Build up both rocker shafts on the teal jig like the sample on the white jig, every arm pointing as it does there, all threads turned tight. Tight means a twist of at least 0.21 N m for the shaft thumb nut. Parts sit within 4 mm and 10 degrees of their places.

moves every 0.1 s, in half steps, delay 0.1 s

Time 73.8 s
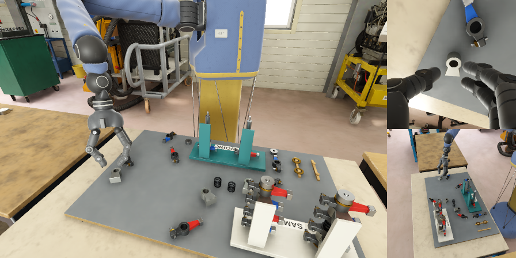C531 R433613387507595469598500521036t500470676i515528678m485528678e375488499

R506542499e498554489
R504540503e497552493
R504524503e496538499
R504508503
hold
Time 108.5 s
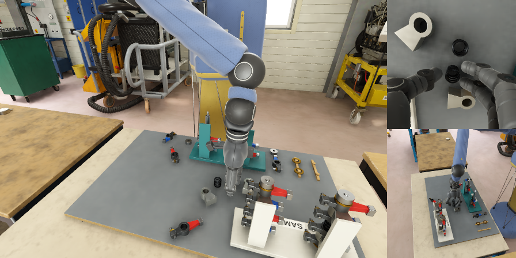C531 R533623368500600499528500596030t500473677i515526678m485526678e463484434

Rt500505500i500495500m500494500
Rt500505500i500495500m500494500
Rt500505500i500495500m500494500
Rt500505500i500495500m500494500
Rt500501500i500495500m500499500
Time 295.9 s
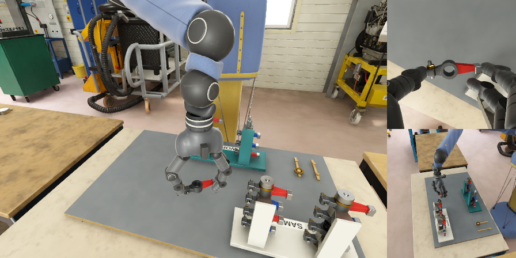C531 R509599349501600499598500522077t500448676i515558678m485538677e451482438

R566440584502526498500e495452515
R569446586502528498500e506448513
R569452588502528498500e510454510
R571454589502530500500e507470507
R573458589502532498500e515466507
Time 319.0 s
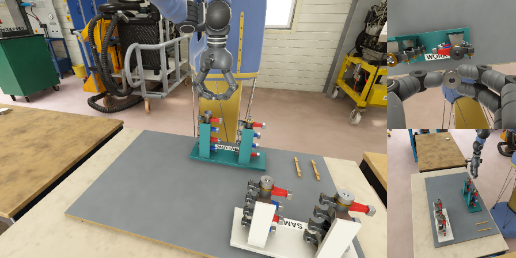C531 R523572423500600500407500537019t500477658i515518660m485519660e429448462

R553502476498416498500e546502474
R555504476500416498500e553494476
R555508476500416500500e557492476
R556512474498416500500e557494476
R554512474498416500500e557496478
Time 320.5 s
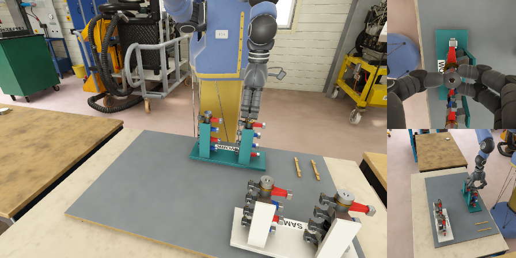C531 R552580408500600500466500406019t500477658i515518660m485519660e462445449

R506504501
R504504501500500502500
R502504502
R502506502
R502508502
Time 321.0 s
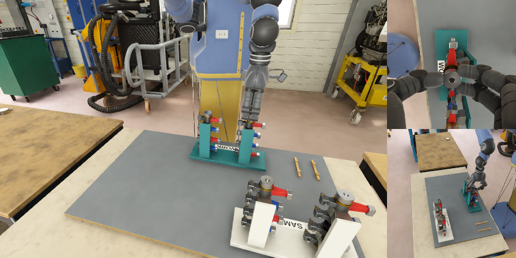C531 R552582408499600500465500406019t500477658i515518660m485519660e464446448

R504510503
R504508503
R504504503
R504500503
hold
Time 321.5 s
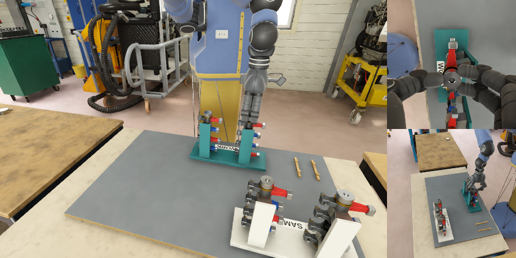C531 R552585408499600500465500406019t500477658i515518660m485519660e464448447

hold
R504498503500542500500
R504498503500582500500
R502500502500596500500
R504500503500598500500e486532489
R504498503500600500500
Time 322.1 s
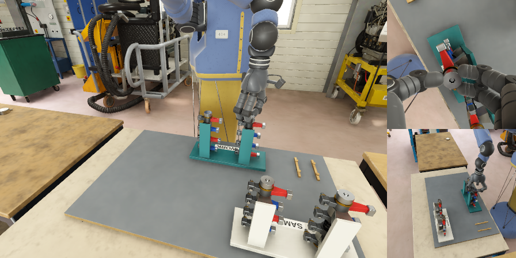C531 R552585408499600500426500433019t500477658i515518660m485519660e461453445

R503498505500598500500t500505499
R503498505500598500500
R501500504500600500500e488532490
R501500504500598500500
R503500505500598500500
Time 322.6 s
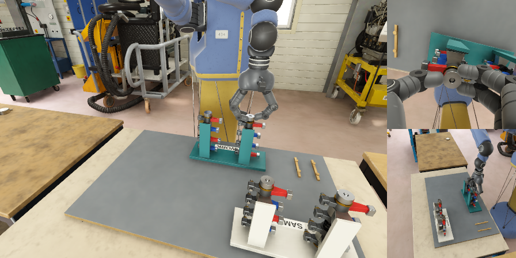C531 R552584408500600501402500521019t500477658i515518660m485519660e457460443

R503500505500598500500
R503498505502598500500e493530493
R503498505502600500500
R503500505500594502500
R503500505500592502500e493524495
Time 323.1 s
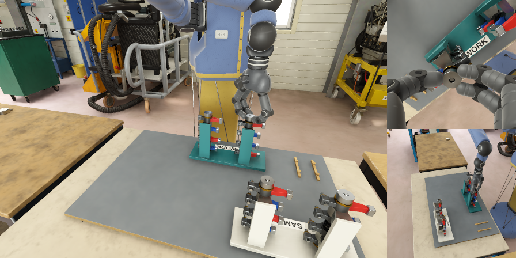C531 R552584408501600501459499591019t500477659i515518660m485518660e453468441

R503498505500594500500
R503498505500594500500
R503500505500596500500e493526495
R503500505502594500500
R503498505502590500500
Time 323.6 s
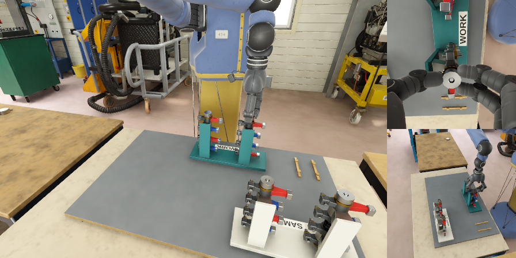C531 R552585408502600500546499589019t500476659i515518660m485518660e451474440

R503498505500586500500e499518496
R503498505500586500500e504486503
R503498505500586500500e510484502
R503498505500586500500
R504498503500586500500e499518496
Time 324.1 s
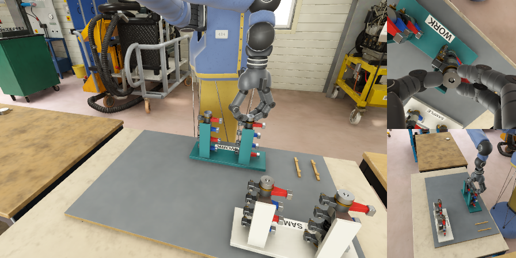C531 R552585408501600499597499526019t500476659i515517660m485518660e451474440

R504498503500586500500e501512496
R504498503500586500500e506488501
R504498503500584500500e506488501
R503498505500586500500
R504498503500590500500e497522495
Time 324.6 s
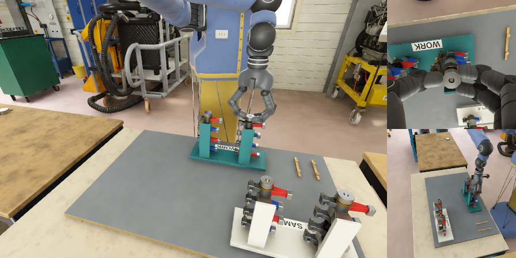C531 R552585408500600499585499447019t500476659i515517660m485518660e452474440

R504498503500590500500e496514497
R503498505500582500500e507480503
R504498503500570500500e515450509
R504498503500540500500e509464508
R504498503500512500500
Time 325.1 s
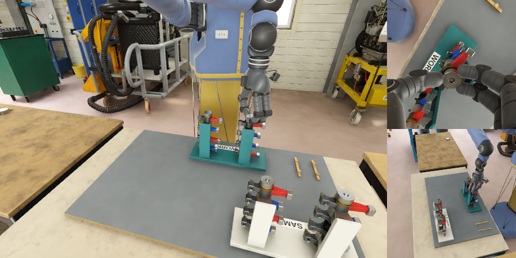C531 R552585408499600499521499402019t500477659i515517660m485518660e454470440

hold
hold
Rt500504498i500497499m500496499e500494502
Rt500501499i500499499m500499499e503484505
R504498503498498500500t500499500i500501500m500501500e505482505
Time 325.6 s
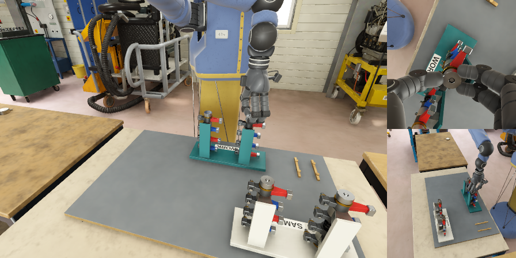C531 R552585408499600499515500401019t500477659i515518660m485518660e455467441

R504498503500496500500t500498500i500502500m500502500e507482503
R502498502500492500500t500497500i500503500m500503500
R502498502500482500500t500497500i500503500m500503500
R502498502500450500500
R502496502498418500500t500501500e505480507
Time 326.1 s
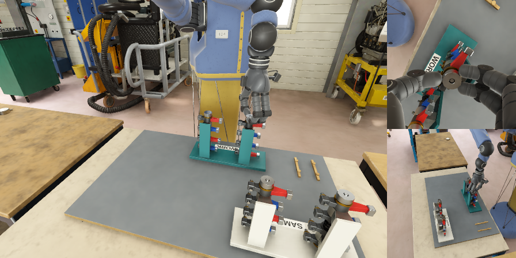C531 R552585408500600499523500403025t500473659i515521660m485522660e456463442

R502496502498406500500t500501500i500502500m500501500
R502496502500404502500
R500498502500408502500t500501500i500502500
R502498500500414500500
R502498500500412500500
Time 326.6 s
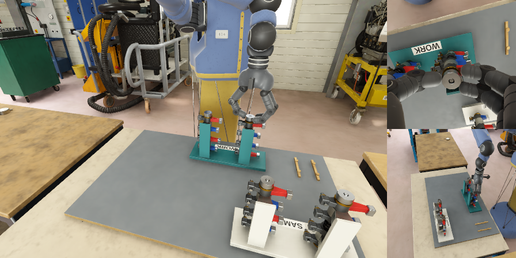C531 R552585408500600499588499452027t500474659i515523660m485523660e458458444

R502498502500406500500
R504496503500404500500e509480506
R504496501500404500500
R504498501500404500500e515476507
R502498502498404500500
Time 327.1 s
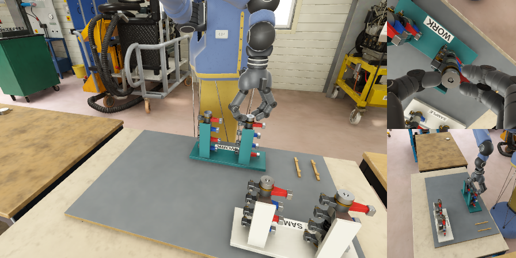C531 R552585408501600500592499538028t500474659i515524660m485523660e460452446

R502496502498404500500e519474508
R504498503500404502500
R504496503500402502500t500502499
R502498502500402500500e522474510
R504498503500404500500
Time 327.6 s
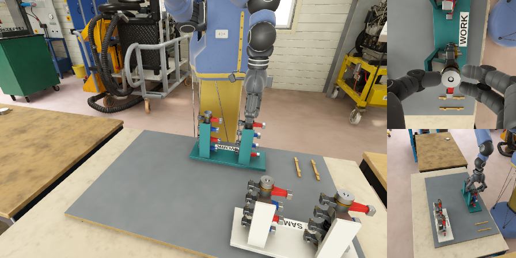C531 R552585408501600501524499597027t500474659i515524660m485523660e465444448

R504496503498404500500
R504496503498406500500e527474509
R502496502500404500500
R502498502500404500500e533474510
R502498502500404500500
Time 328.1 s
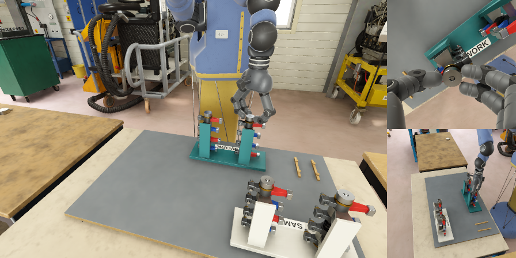C531 R552585408500600502437499578026t500475658i515524660m485523660e473435452

R502498502500402500500
R502496502498404500500t500499501e534474513
R504496503498404500500
R504496503500404500500
R502498502500404500500e540478514
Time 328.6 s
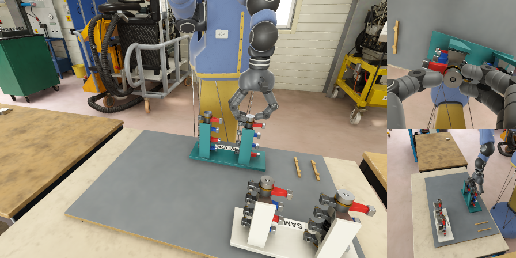C531 R552585408499600501400499496026t500475659i515524660m485523660e482427456

R502498500498402500500
R504496503498406500500
R502496502500408500500
R502498502500414502500e504502499
R502498502500426500500e467526482
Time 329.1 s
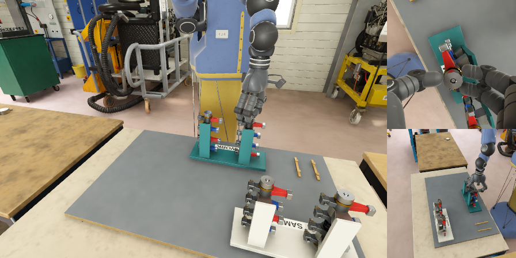C531 R552585408499600500443499418027t500475659i515524660m485524660e492420461

R500498502500450500500e463528479
R500498500
hold
R506498503500500500500
hold
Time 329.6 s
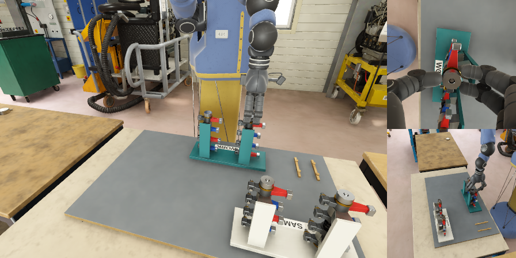C531 R552585408499600499477499403027t500474659i515524660m485524660e487423459

R500498502t500501500i500499500
Rt500506500i500495500e495510493
Re488516490
R502498502500502502500t500500499i500495500e482520486
R502496500500504502500t500500499i500500499m500499500e480522486
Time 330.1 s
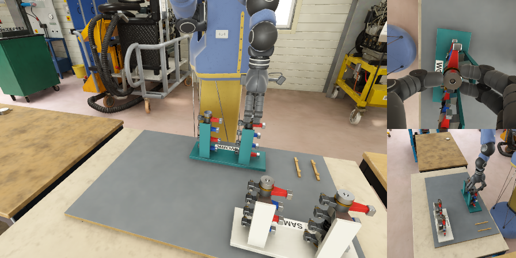C531 R552585408499600500478500403022t500477660i515521660m485524660e485424458

R502498500500506500500t500502498i500499499m500497499e478522486
R502498502500510500500t500505497i500497498m500495498e478522486
R504498503500534500500t500506497i500496498m500495498e460542476
R502498500500566500500e436570463
R500498500500588500500t500505498i500496498m500496498
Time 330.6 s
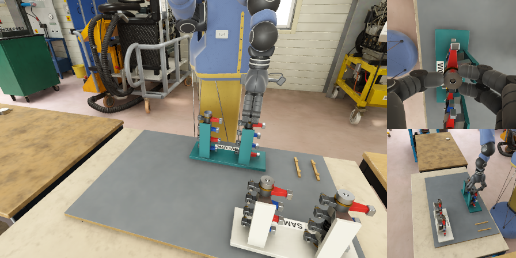C531 R552585408499600500464499407020t500478658i515519659m485522660e478431454

R500496502500594500500
R502496502500596500500t500506498i500497499
R501498504500596500500
R501498504500596500500
R501498504502596500500
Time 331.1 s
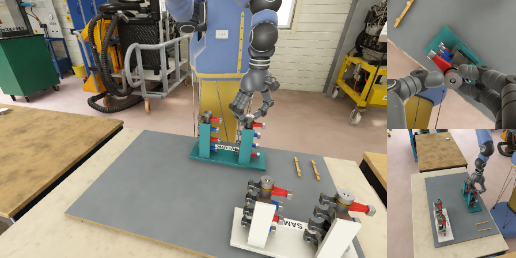C531 R552585408499600500405499469019t500478658i515518659m485521659e467444448

R501498506502596500500e484530489
R501498506500596500500
R501498506500596502500
R501498506500596502500
R503498507500598500500e483532491
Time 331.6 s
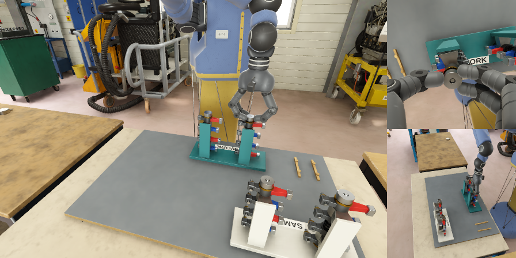C531 R552585407500600502418499557019t500478659i515518659m485521659e461452445

R503498507500596500500
R504498509500592500500
R505498507500588500500e493516495
R505498507500586500500e498506498
R507498507500590502500
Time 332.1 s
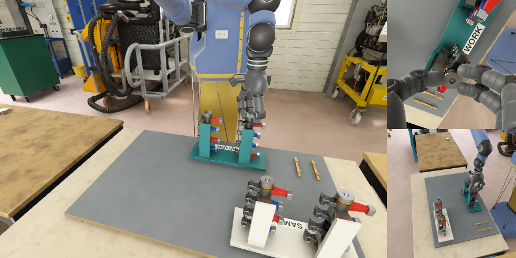C531 R552585407501600501494499600019t500478659i515518659m485520659e456459444

R507498505500594500500
R505498505500594500500e489528492
R507498505500594500500
R507498505500596500500e495526493
R507498505500596500500e493524495
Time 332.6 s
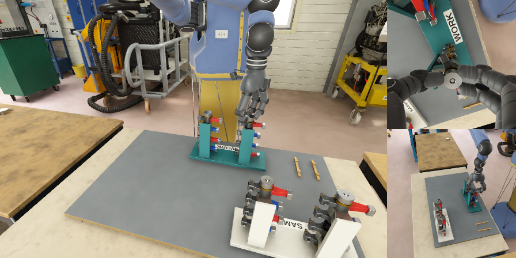C531 R552585408501600500575499566019t500478659i515518659m485520659e453465442

R507498503500596500500e495526493
R507498503500596500500e500526492
R506498503500596500500e497524493
R506498501500596500500t500507497i500496499m500497500
R506498501500594500500
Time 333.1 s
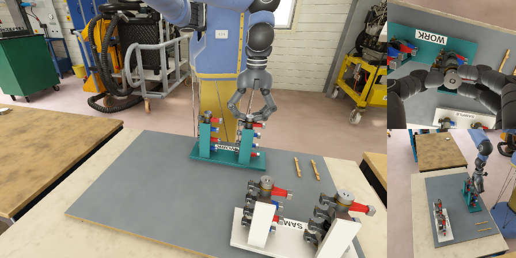C531 R552585408501600499598499479019t500478658i515518659m485520659e452471441

R506498501500596500500e499522494
R504498501500596500500
R504498501500592500500e505506497
R504498501500582500500e513468505
R504498501500562500500e523448508
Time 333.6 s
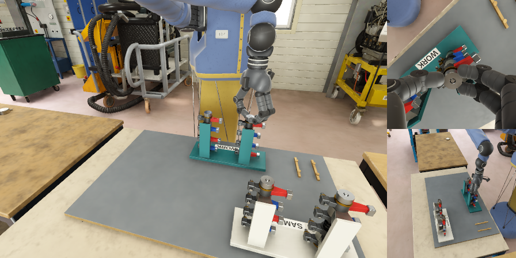C531 R552585408500600499544499410019t500478659i515518660m485521660e452476439

R502498500500532500500
R502498500500510500500
hold
hold
Rt500504498i500497498m500498499e506486503
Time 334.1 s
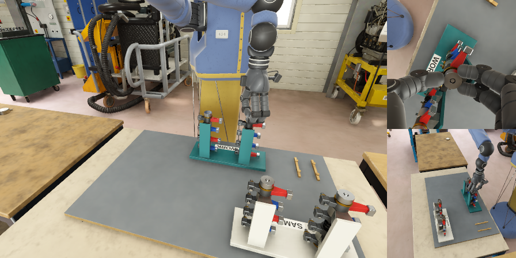C531 R552585408499600499515499401018t500478659i515518660m485520660e454469441

Rt500501500i500499500m500499500e509476506
R502498500500496500500t500499500i500501500m500501500e507478505
R502498500500494500500t500498500i500503500m500503500e505480505
R502498502500490500500t500497500i500504500m500504500e506488503
R502498502500480500500e504496501
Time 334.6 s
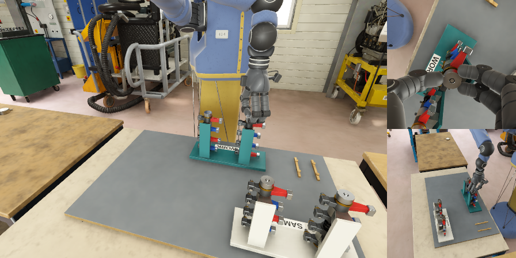C531 R552585408499600499517499401022t500476659i515519660m485521660e456464442

R504498503500450500500m500501500
R504498503500420500500e505480505
R502498502500412500500
R504496503500414500500t500501500i500502500
R502498502500410500500
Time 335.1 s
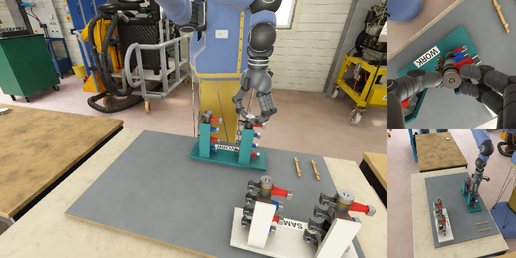C531 R552585408500600499564499423027t500474659i515522660m485524660e457459443

R502496500500408500500
R502496500500404500500
R504498503500404500500
R504498503500402500500t500501499e513478507
R504496501498402502500
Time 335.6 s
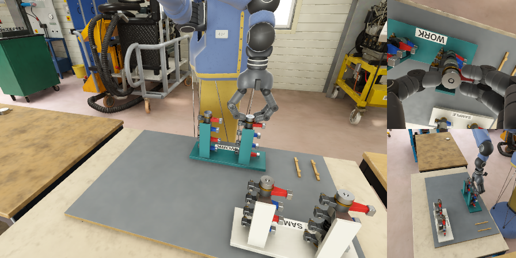C531 R552585408501600499600499502027t500474659i515524660m485524660e458455445

R504496501498404502500e515476507
R504498503500404500500
R502498502500402500500e519476508
R502498502500404500500t500502499
R504496503500406500500e523474508
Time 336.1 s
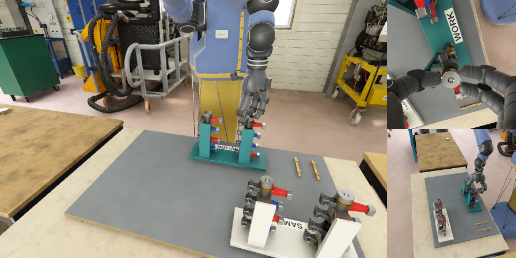C531 R552585408501600500557499582027t500474659i515524660m485524660e463447448

R504496503500404500500
R504496503498402502500e529472510
R502498502498404502500
R502498502500404500500e529474510
R502498502500404500500
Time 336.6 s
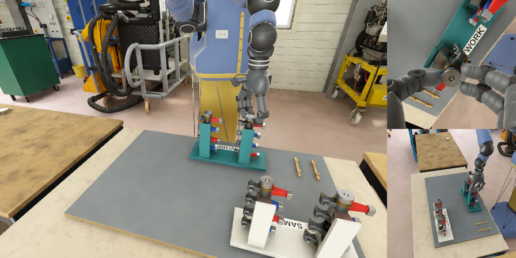C531 R552585408500600501470499595027t500475658i515524660m485524660e470439451

R502496502500404500500
R504496503500404500500e534474513
R504498503498402500500
R502498502498404500500t500500501
R502498502500404500500e537476511
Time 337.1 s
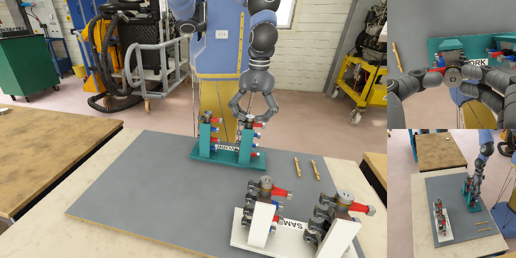C531 R552585408500600501405499532026t500475658i515524660m485524660e479430455

R502496502500404500500
R504496503500406500500t500499500
R502498502498404500500e542478514
R502498500498404500500
R504496503500406500500e529488510
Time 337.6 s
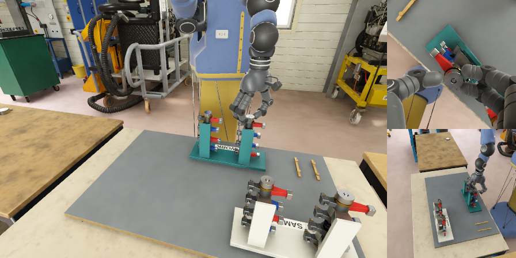C531 R552585408499600501417499444027t500475659i515524660m485524660e489422460

R502496502500416502500e495508495
R500498502500428500500e463526481
R500498502500450500500e461528478
R500498500500478500500
hold
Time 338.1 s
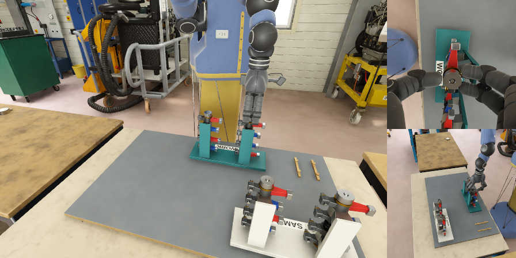C531 R552585408499600500475500403027t500474659i515524660m485524660e487423459

hold
Rt500501500i500499500
R502498502t500505500i500495500m500495500e491512492
Re482518488
R502498502500504500500t500505500i500495500m500495500e480520486
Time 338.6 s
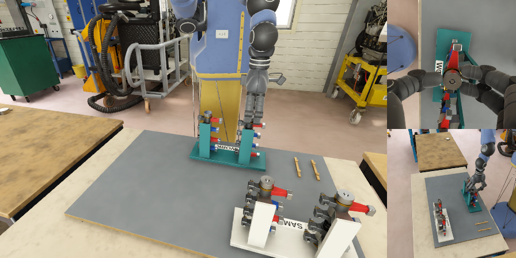C531 R552585408499600500478500403025t500475659i515523660m485523660e486424458

Rt500499500i500500499m500499500e480520486
R502498502500508502500t500501498i500499499m500498499e480524486
R502498502500518502500t500504497i500498499m500496498e471532482
R502498502500548500500t500506496i500496498m500495497e445556469
R502498500500578500500i500497499e436570463
